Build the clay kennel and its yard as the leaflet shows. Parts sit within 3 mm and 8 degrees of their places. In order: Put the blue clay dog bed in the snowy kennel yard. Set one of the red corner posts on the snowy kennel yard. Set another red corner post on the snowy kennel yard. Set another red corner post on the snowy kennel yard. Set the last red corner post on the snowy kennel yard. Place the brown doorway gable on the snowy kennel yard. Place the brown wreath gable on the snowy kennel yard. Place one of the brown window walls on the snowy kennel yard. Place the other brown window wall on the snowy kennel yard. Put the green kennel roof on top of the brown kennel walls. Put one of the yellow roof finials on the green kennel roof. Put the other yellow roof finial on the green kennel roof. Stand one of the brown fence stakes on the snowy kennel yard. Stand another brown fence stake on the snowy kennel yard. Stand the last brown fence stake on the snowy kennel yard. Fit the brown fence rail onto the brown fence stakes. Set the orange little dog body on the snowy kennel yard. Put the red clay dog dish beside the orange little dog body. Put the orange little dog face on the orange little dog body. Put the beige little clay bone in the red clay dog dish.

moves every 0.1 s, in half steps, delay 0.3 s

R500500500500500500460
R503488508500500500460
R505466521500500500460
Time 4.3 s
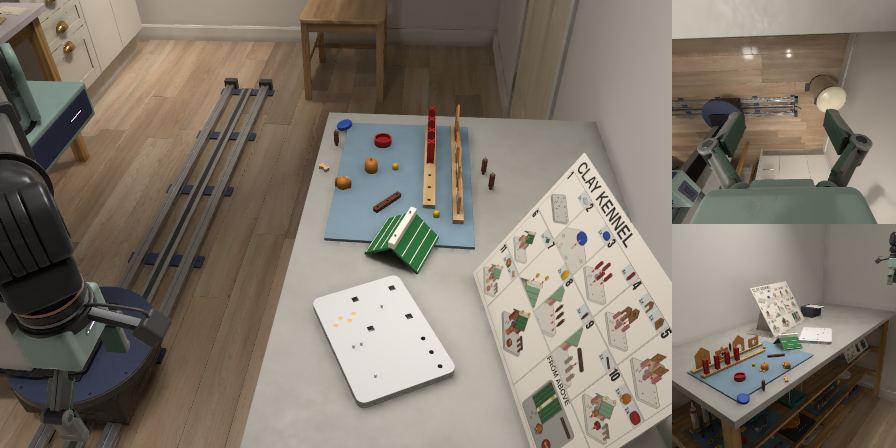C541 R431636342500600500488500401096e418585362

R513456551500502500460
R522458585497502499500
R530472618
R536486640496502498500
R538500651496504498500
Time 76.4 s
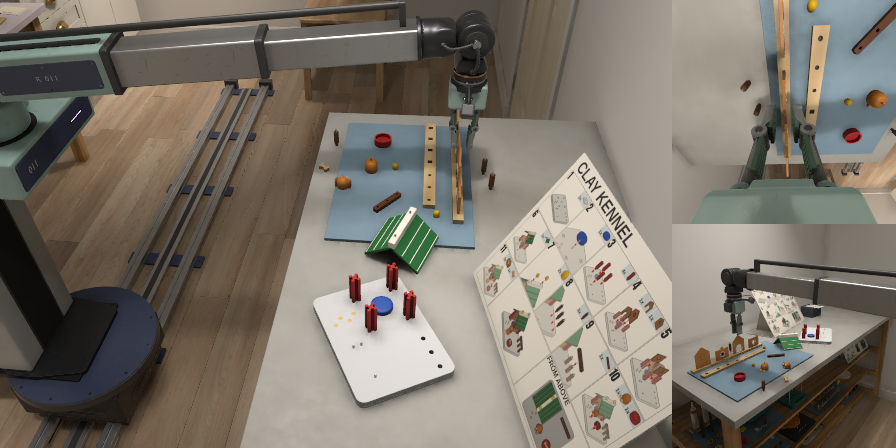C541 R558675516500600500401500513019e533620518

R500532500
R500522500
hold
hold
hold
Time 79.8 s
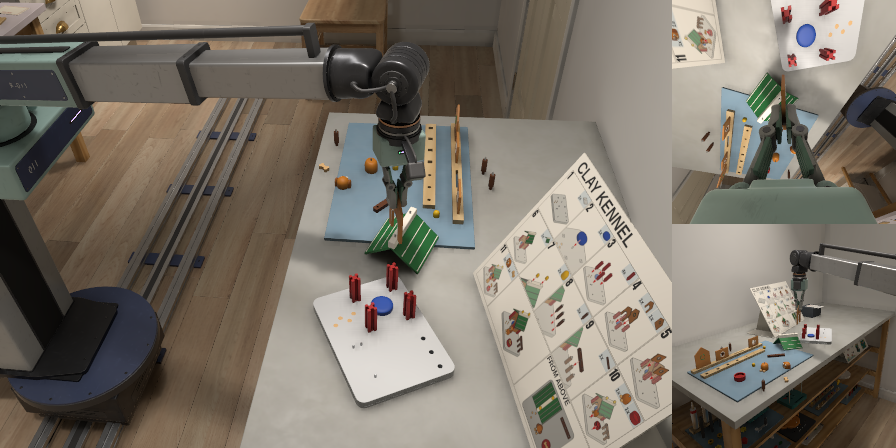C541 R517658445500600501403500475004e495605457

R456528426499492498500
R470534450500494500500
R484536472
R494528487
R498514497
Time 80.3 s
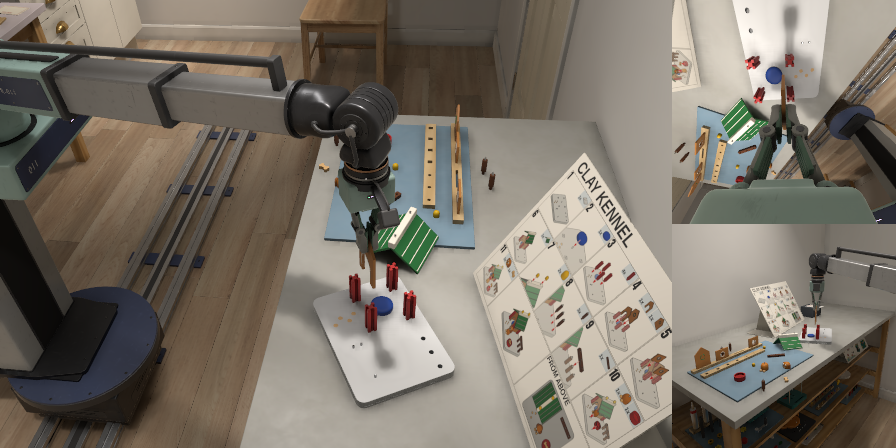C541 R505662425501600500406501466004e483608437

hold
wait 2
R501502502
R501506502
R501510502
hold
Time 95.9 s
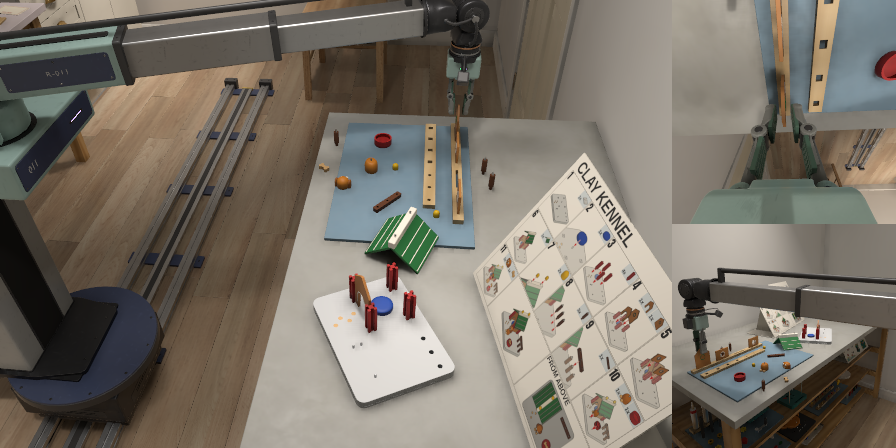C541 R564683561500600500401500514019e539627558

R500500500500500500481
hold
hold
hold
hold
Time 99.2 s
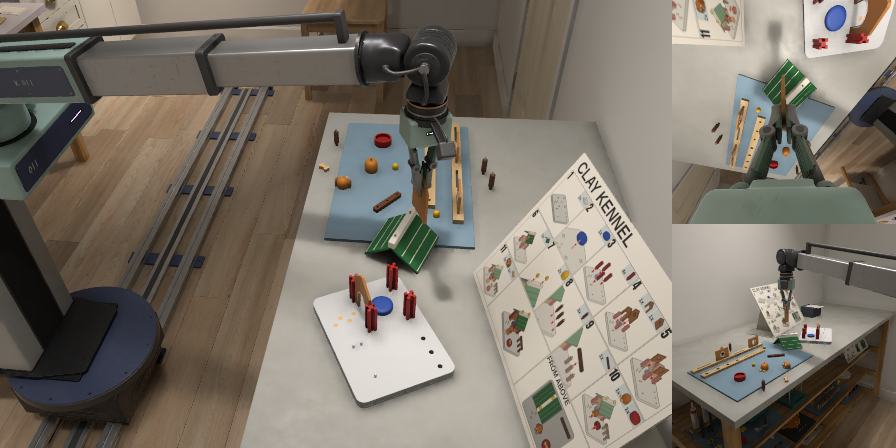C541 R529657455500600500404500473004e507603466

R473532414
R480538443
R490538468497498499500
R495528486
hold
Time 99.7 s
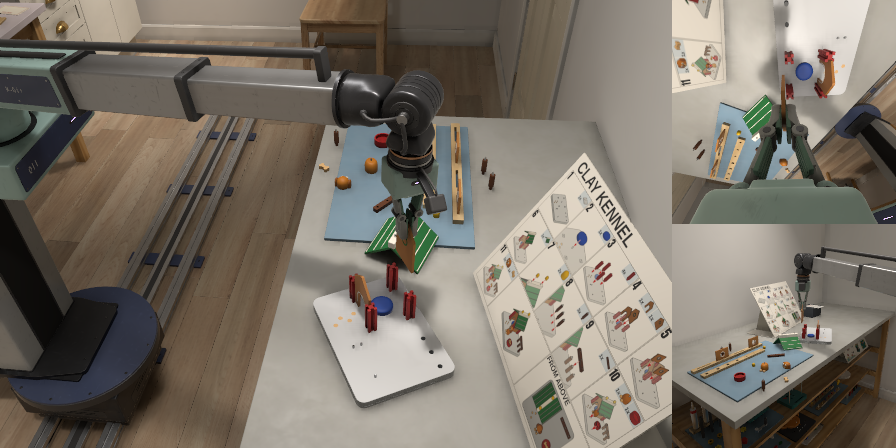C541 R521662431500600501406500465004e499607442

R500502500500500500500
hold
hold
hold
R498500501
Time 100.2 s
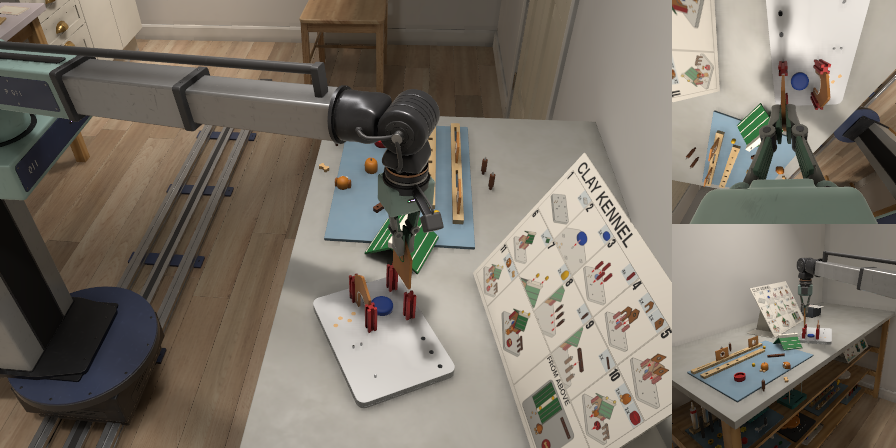C541 R520666428500600500406500465004e498612439

R498504501
R498508501
R498510501
R500508500
R500506500
R500506500
R500506500
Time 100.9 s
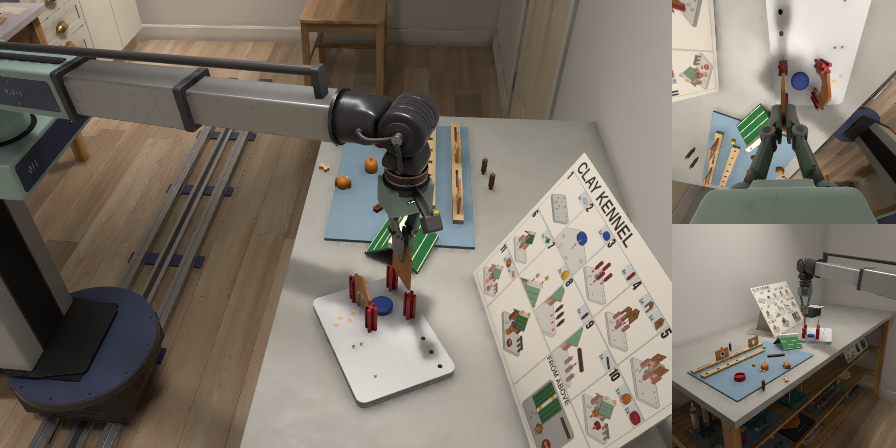C541 R520667429500600500406500465004e497613439

R500506500
R500506500
R500506500
R500508500
R500510500
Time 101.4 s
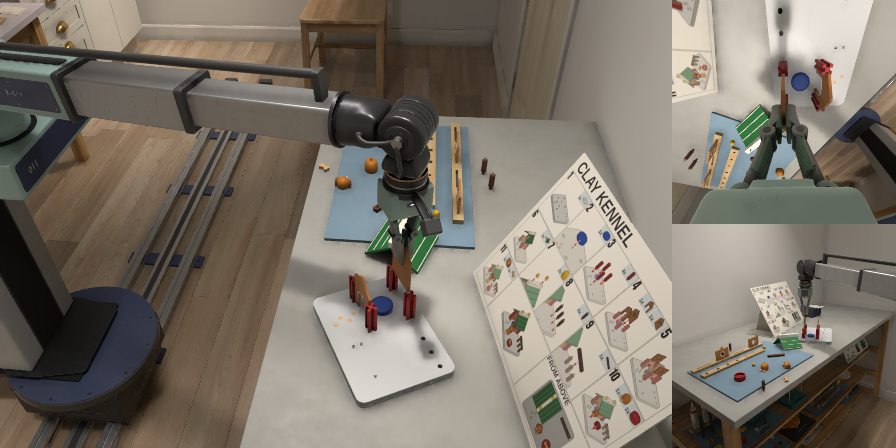C541 R520669429500600500406500465004e497614439

R500514500
R500514500
R500514500
R500514500
R500514500
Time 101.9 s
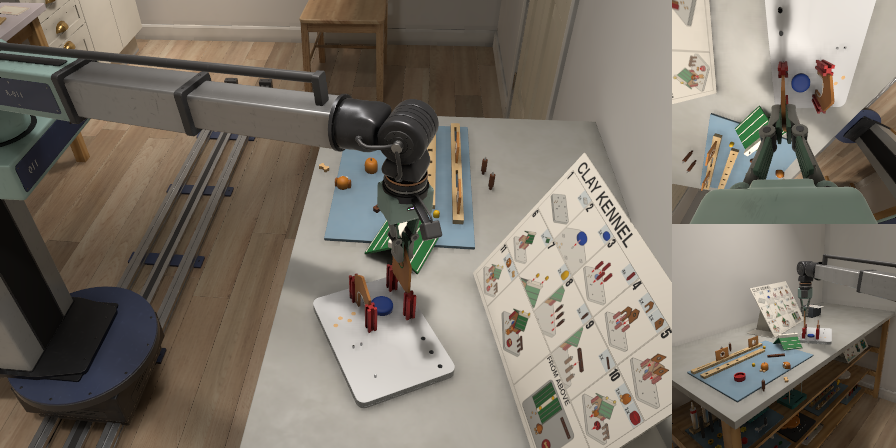C541 R520670429500600500406500465004e497616439

R500514500
R500512500
R500512500
R500514500
R500514500
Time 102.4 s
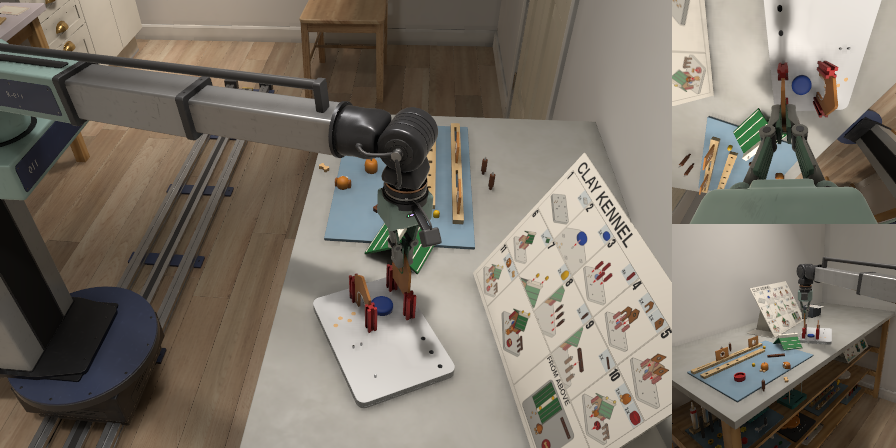C541 R520674429500600500406500465004e497619439

R500514500
R500514500
R500514500
R500514500
R500514500
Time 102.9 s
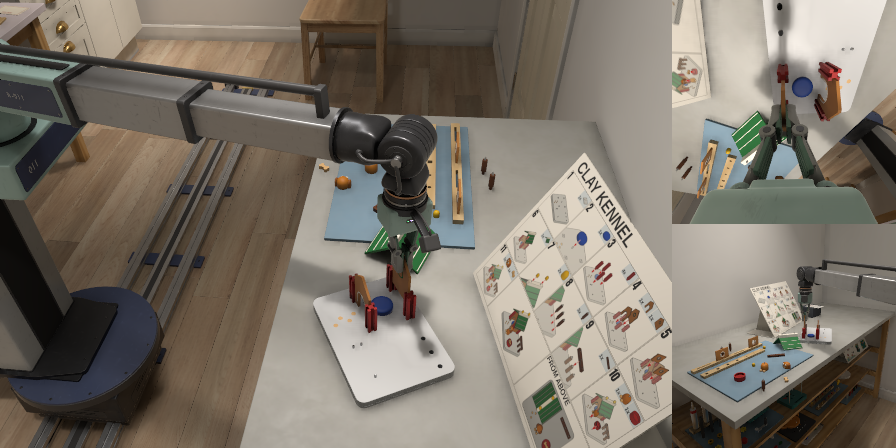C541 R520676429500600500406500465004e497621439

R500514500
R500514500
R500514500
R500512500
R500510500
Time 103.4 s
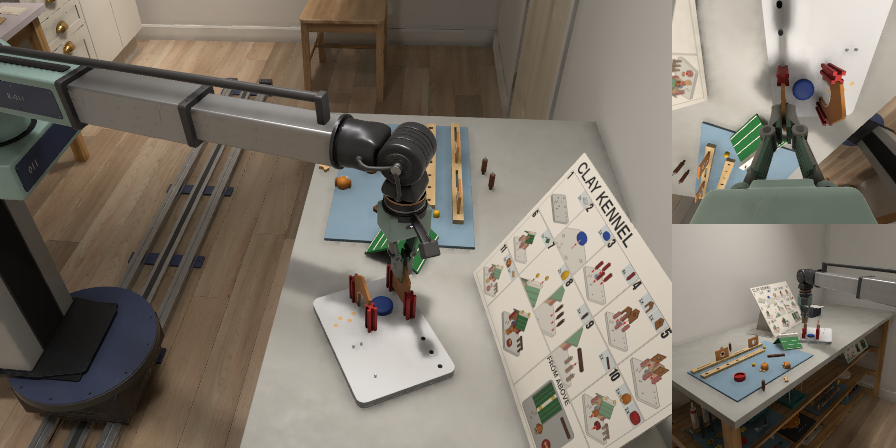C541 R520680429500600500406500465004e497624439

R500506500
R500504500
hold
R500502500
hold
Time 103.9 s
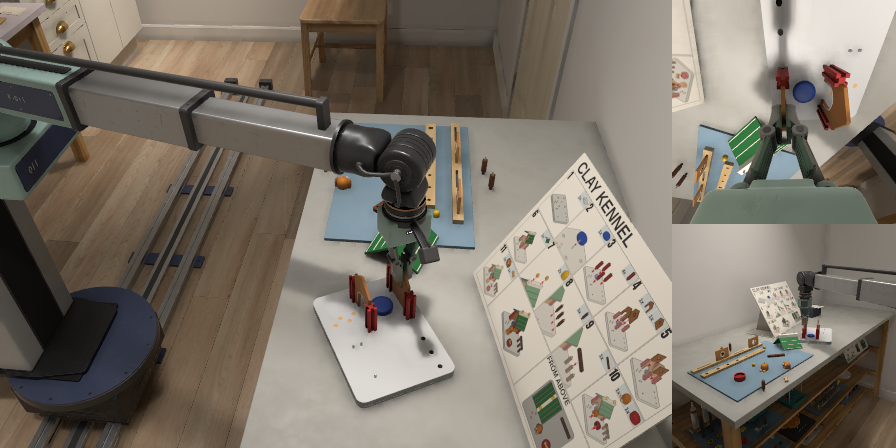C541 R520682429500600500406500465004e497626439

hold
R500502500500500500510
R500502500500500500508
hold
hold
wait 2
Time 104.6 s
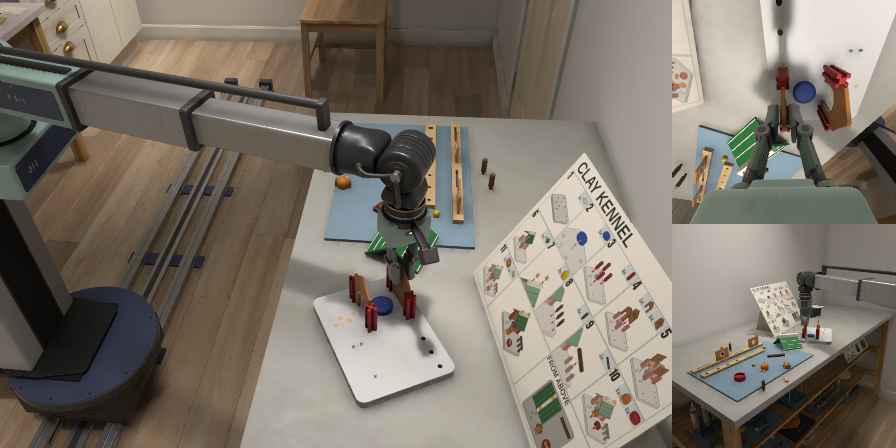C541 R520683429500600500406500465016e497627439

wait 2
R500474500
R501448502
R504418509500502500500
R513406525500504500505
R533428562500510500500
R553458599500518500500
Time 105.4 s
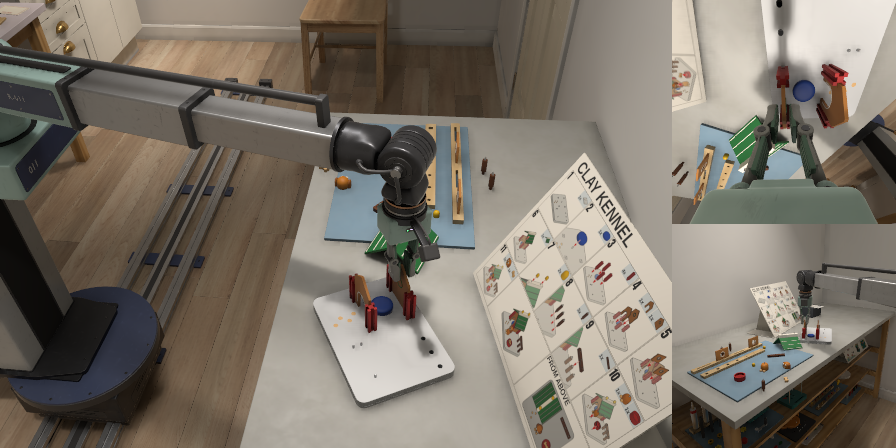C541 R520679429500600500406500465014e497624439

R568492623500524500500
R572510633500528500500
R573518634500532500500
R573524634500534500500
R573528634500534500500
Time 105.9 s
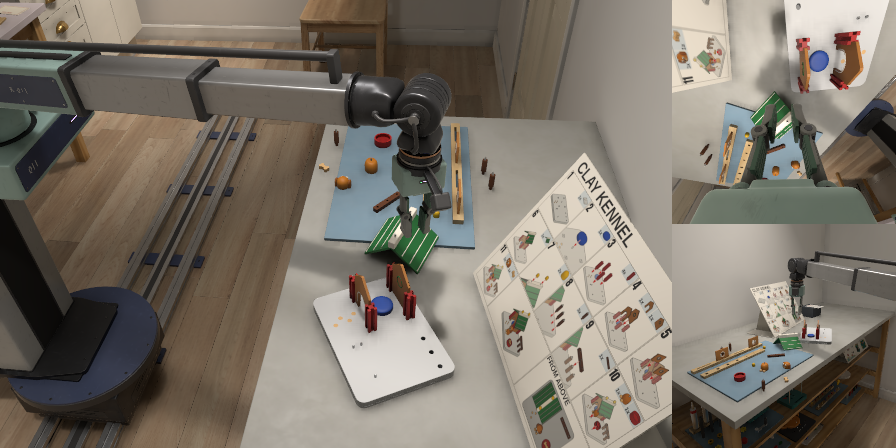C541 R528666443500600500404500473019e504612452

R572530633502532499500
R568532628502528499500
R564534621502526499500
R554538604500520500500
R546542585500516500500
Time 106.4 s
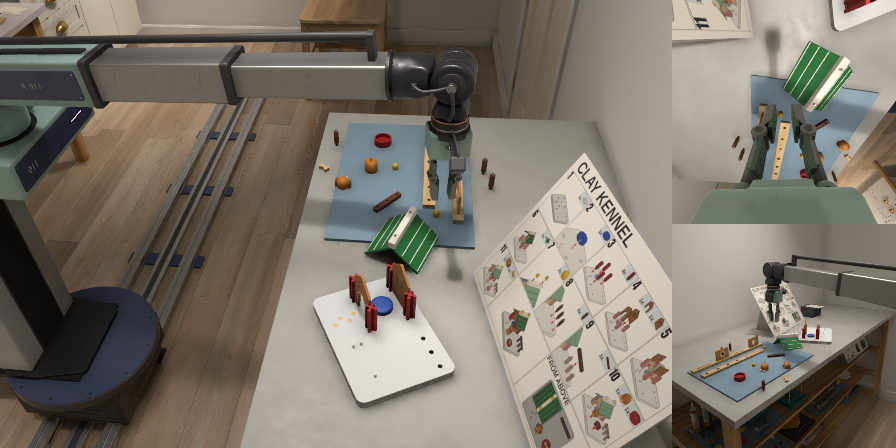C541 R543671471500600500400500497019e519616477

R532548558500510500500
R519546535
R509532516
hold
hold
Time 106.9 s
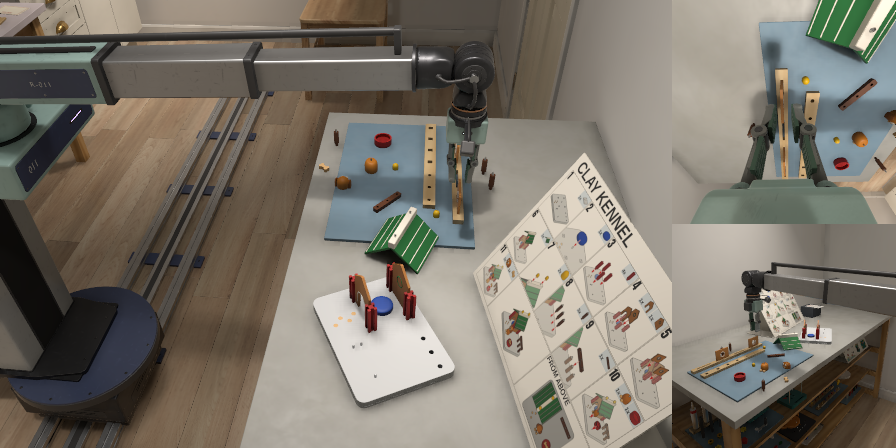C541 R555680492500600500401500512019e530624496

hold
hold
R497514499
R497526499
R497536499
R497534499
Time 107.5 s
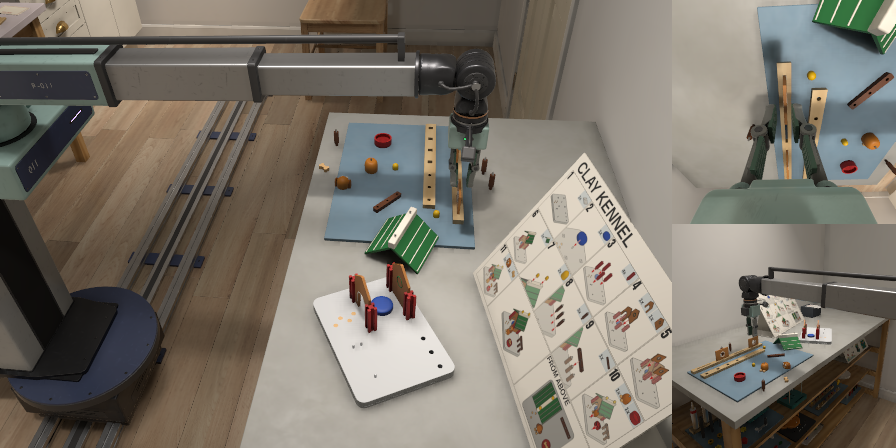C541 R556684494500600500401500512019e531627498

R499526498
R500516500
R500510500
hold
R500502500500500500481
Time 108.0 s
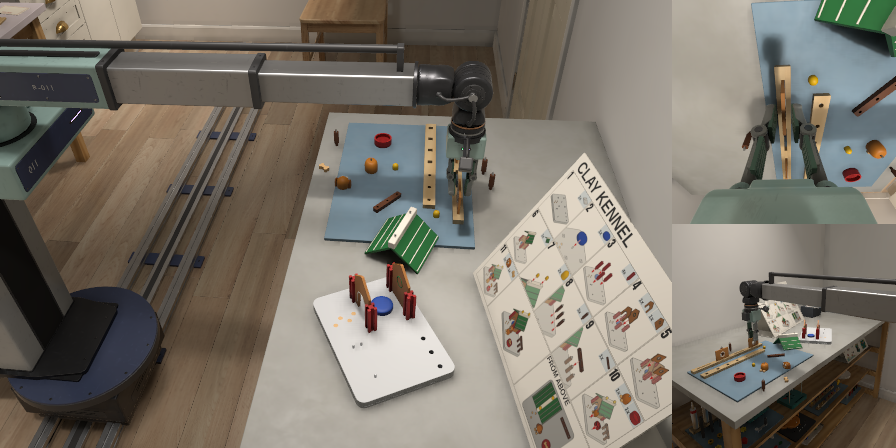C541 R555690494500600500401500512019e530633498

hold
hold
hold
hold
hold
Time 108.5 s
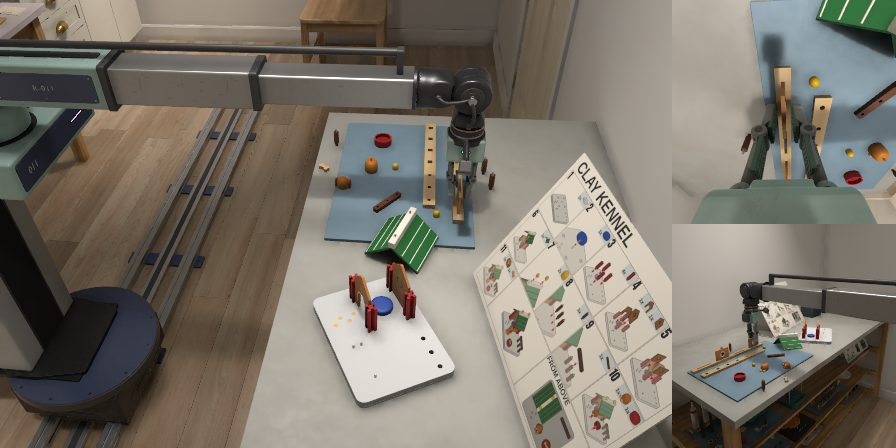C541 R555691494500600500401500512016e530634498

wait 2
R500474500
R498446497500502500500
R488418479500508500500
R476408454500514500500
R459416419500526500500
R444428393500538500500
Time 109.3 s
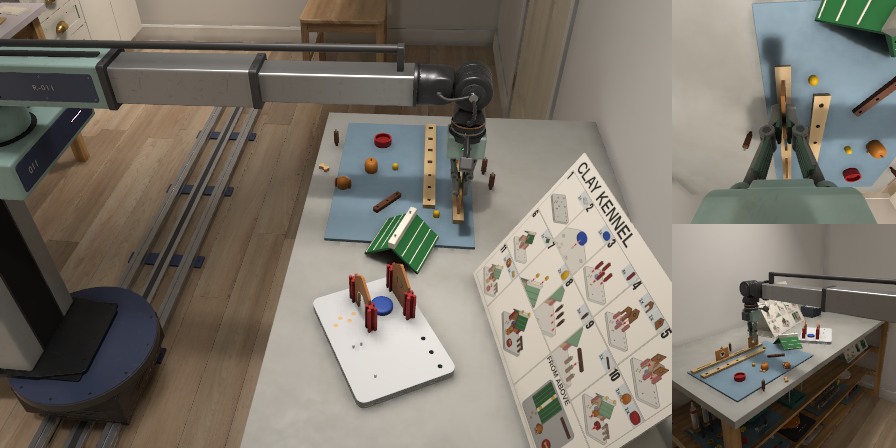C541 R555688494500600500401500513004e530631498

R434442376500548500500
R430454366500554500500
R429462365500560500500
R428468363500562500500
R428472363500564500500
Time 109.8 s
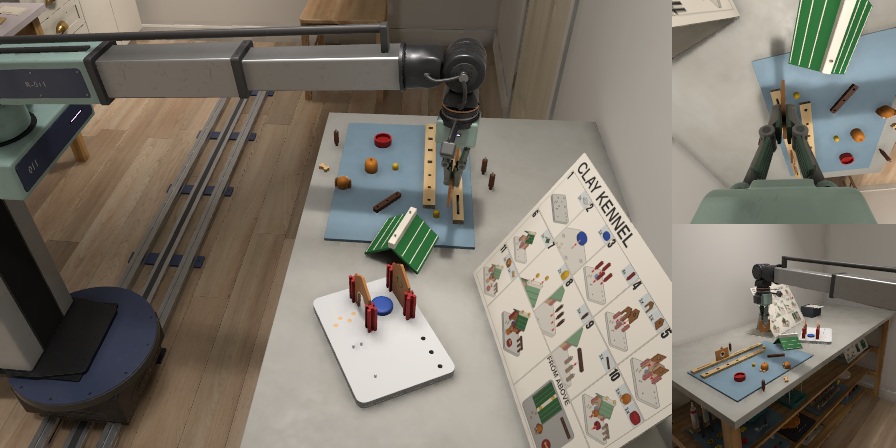C541 R547671477500600500405500533004e522616483

R427474361500564500500
R427482361500562500500
R427488361500560500500
R431500368498554501500
R437512380498546501500
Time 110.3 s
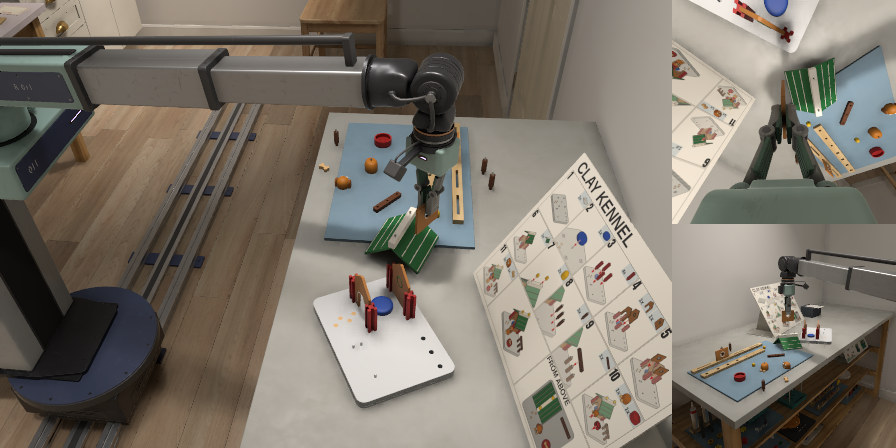C541 R531664448500600500429500571004e507610456

R453532406498532501500
R466548433500520500500
R481554465500510500500
R491548484
R498532497
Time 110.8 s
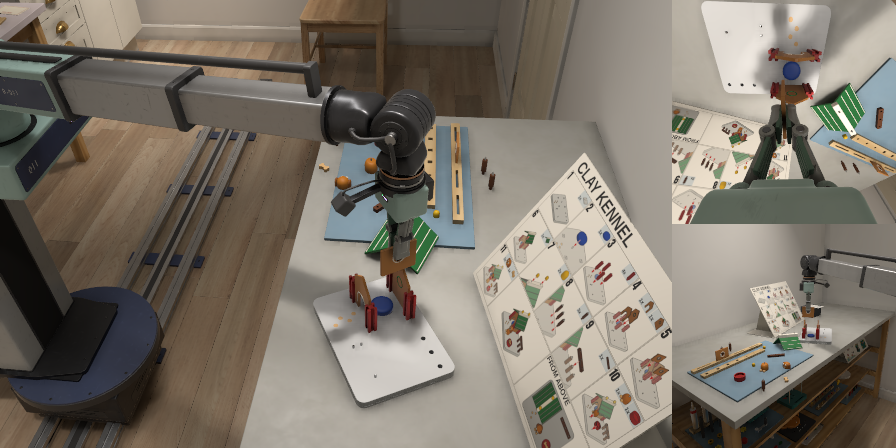C541 R517664422500600500461500592004e495610433

hold
hold
hold
hold
hold
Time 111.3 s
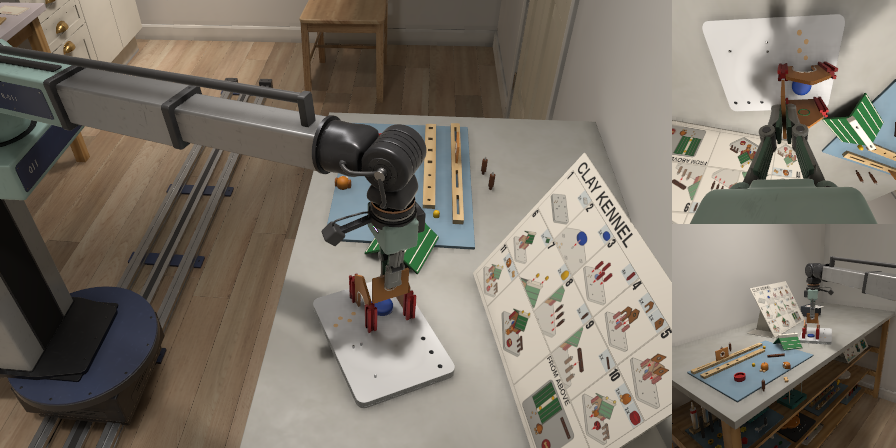C541 R515673417500600500465500594004e492618429

R501502502
R501506502
R501508502
hold
R500506500
hold
R500506500
R500506500
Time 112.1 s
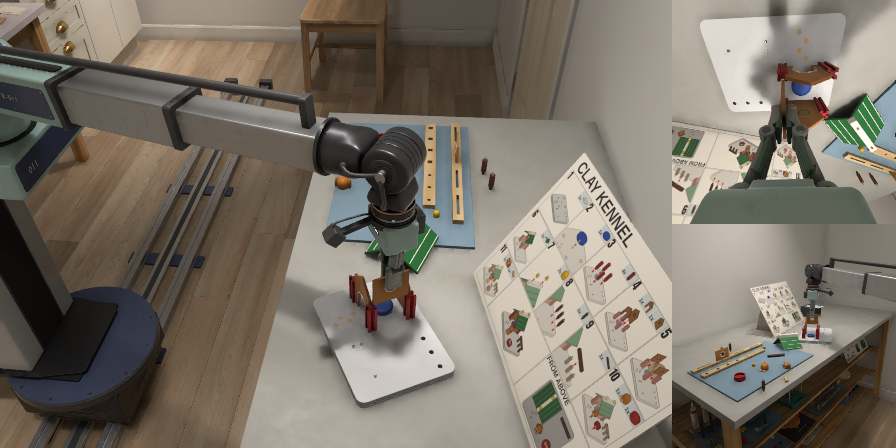C541 R515674417500600500465500594004e493619429

R500506500
R500506500
R500508500
R500510500
R500512500
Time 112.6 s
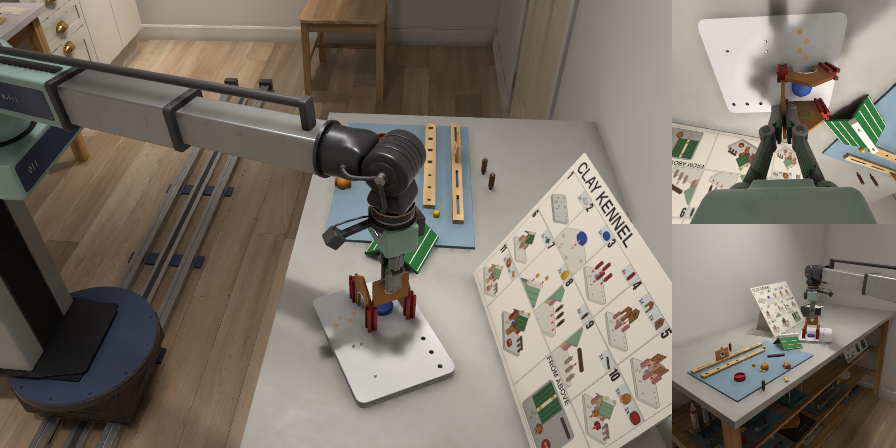C541 R515675417500600500465500594004e493620429

R500514500
R500514500
R500514500
R500514500
R500514500
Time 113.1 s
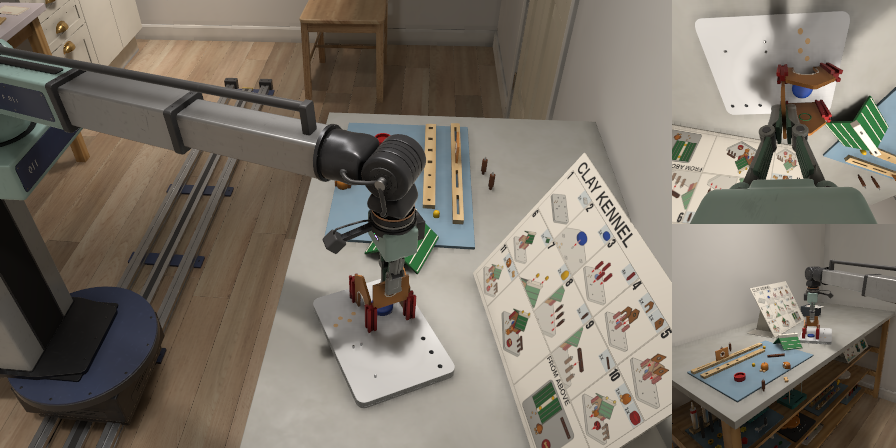C541 R515677417500600500465500594004e493622429

R500514500
R500514500
R500514500
R500514500
R500512500
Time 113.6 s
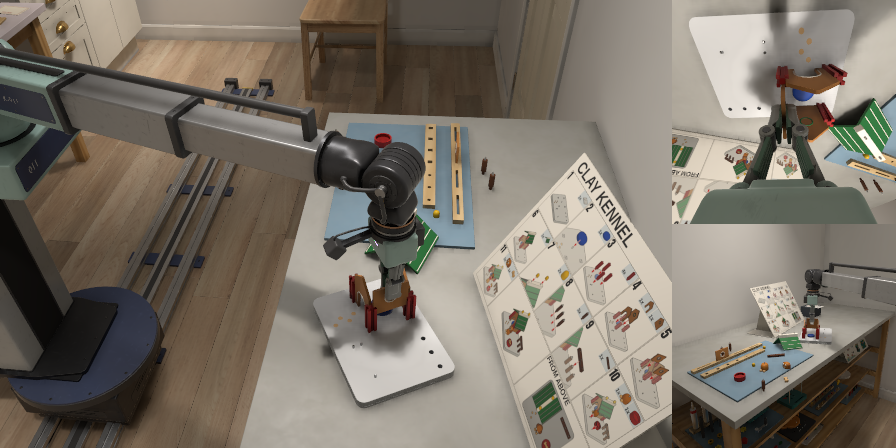C541 R515680417500600500465500594004e493625429

R500512500
R500514500
R500514500
R500514500
R500514500
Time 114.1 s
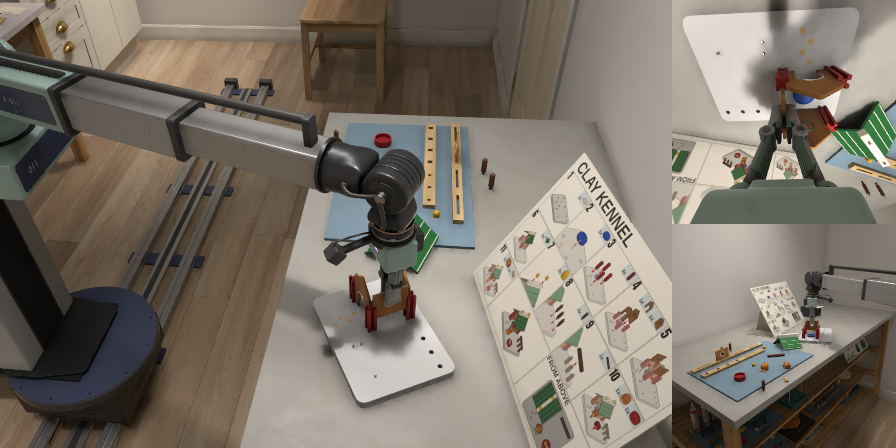C541 R515683417500600500465500594004e493627429

R500514500
R500514500
R500514500
R500512500
R500508500
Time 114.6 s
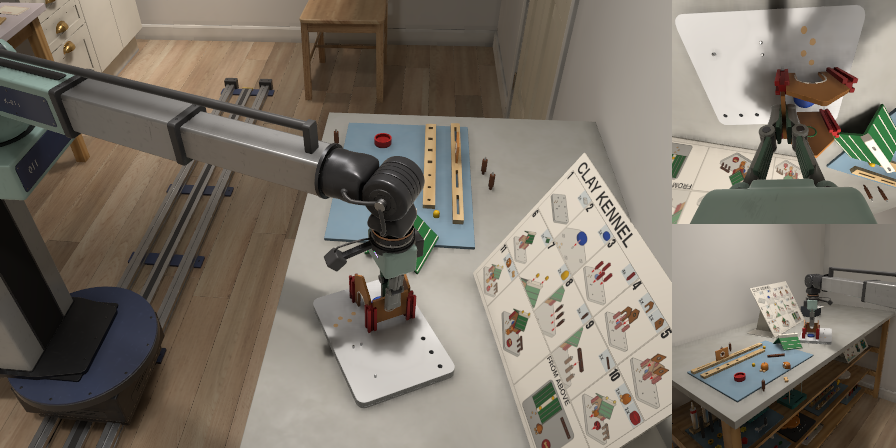C541 R515686417500600500465500594004e493630429

R500506500
hold
hold
hold
hold
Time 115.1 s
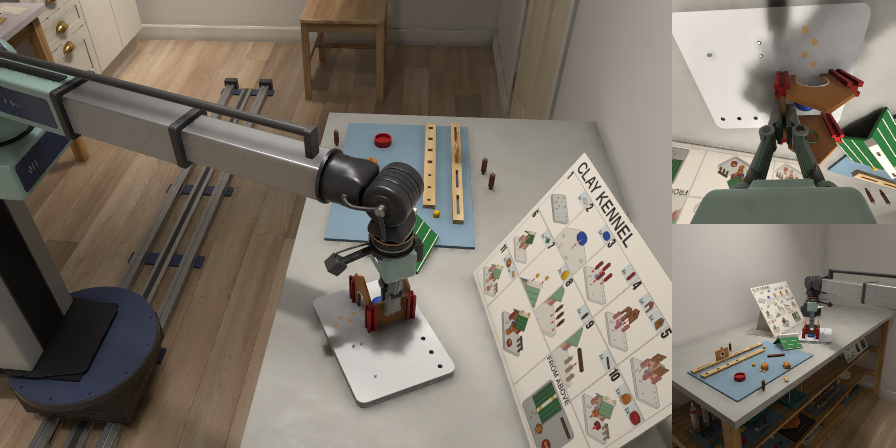C541 R515689417500600500465500594004e493632429

R500500500500500500510
R500500500500500500508
hold
hold
hold
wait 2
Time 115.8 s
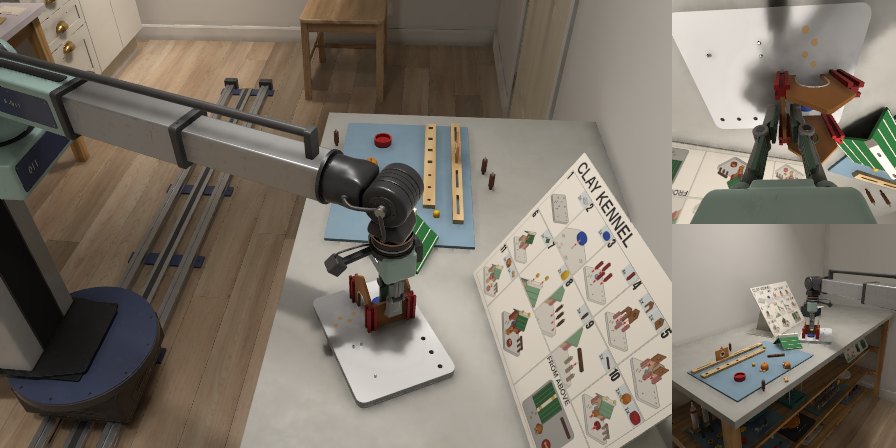C541 R515689417500600500465500594016e493632429

hold
R500474500
R501446502
R503412508
R508396522500496500505
R524408559500488500500
R536430599501480502500
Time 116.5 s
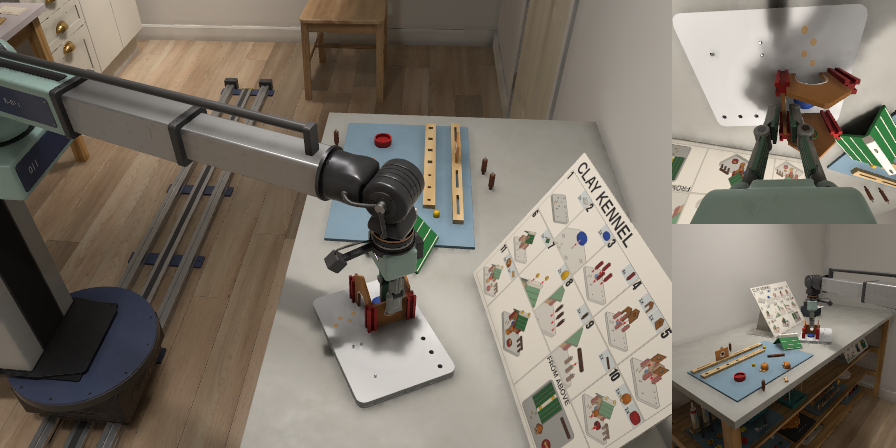C541 R515685417500600500465500594014e493629429

R551458630501472502500
R555478644500468500500
R556490648500464500500
R556496648500462500500
R556500648500460500500
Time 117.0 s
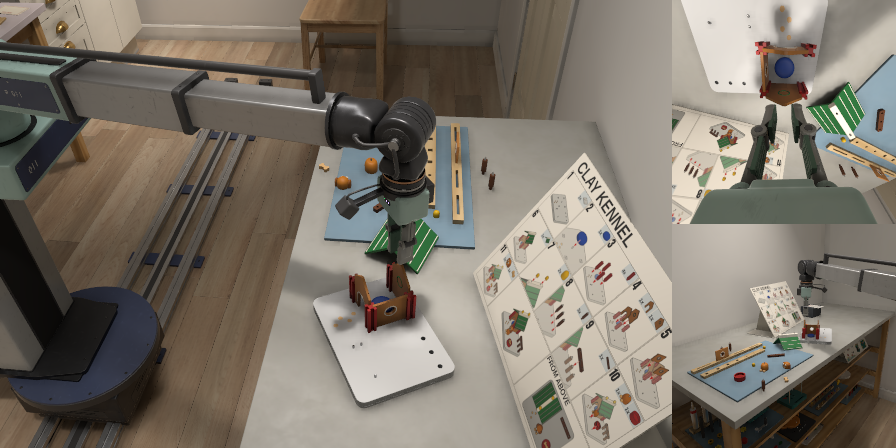C541 R520668431500600500456500590019e498614441

R556502648500458500500
R556506648500456500500
R556508648500456500500
R556510648502456499500
R556510648502456499500
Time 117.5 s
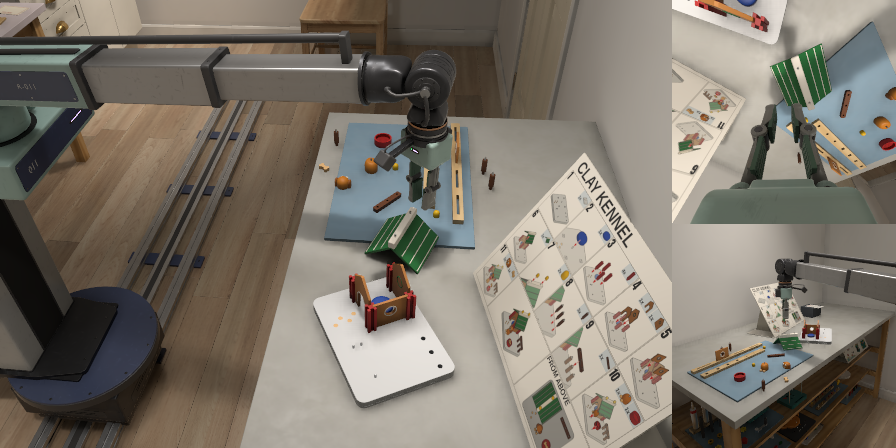C541 R532667463500600500432500574019e508613470

R556512648502456499500
R556516648500458500500
R556520648501460502500
R556524646501462502500
R554528642500466500500
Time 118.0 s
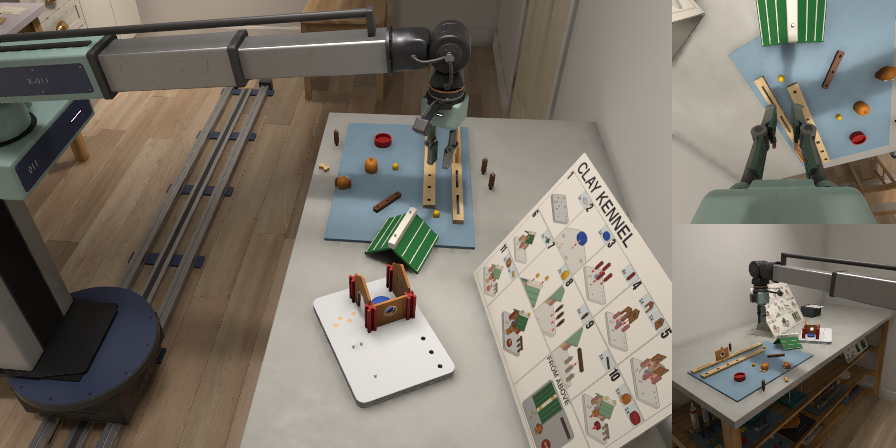C541 R544669494500600500412500548019e520614498

R550532633502470499500
R543536616502474499500
R536540594502480499500
R525546565500488500500
R514546539500494500500
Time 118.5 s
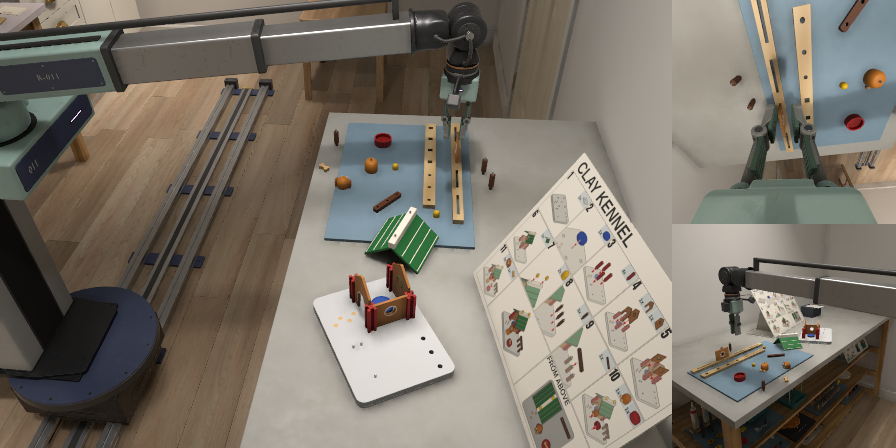C541 R556674525500600500403500523019e531619525

R505534518
hold
hold
hold
hold
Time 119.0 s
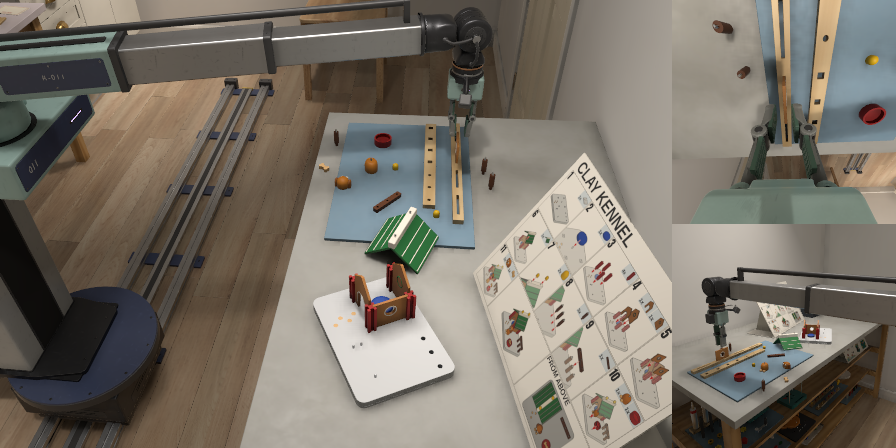C541 R561683539500600500401500513019e537627538

R500512500
R499524498
R499534498
R499536498
R500528500
R500518500
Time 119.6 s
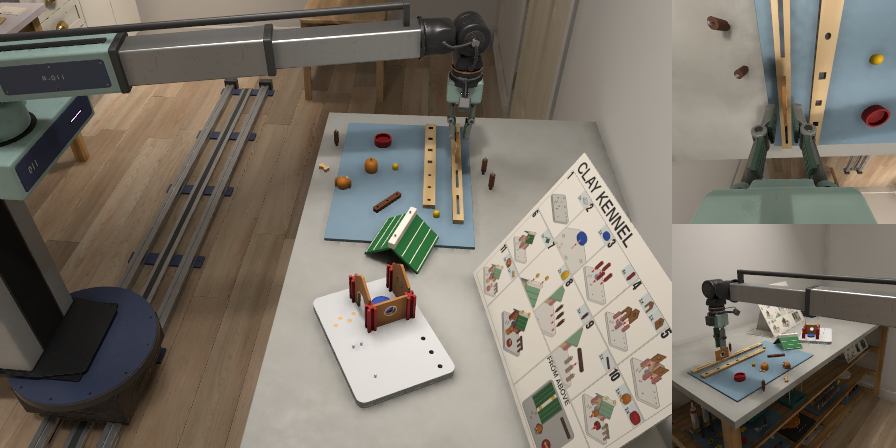C541 R561685539500600500401500513019e536629538

hold
hold
R500502500500500500481
hold
hold
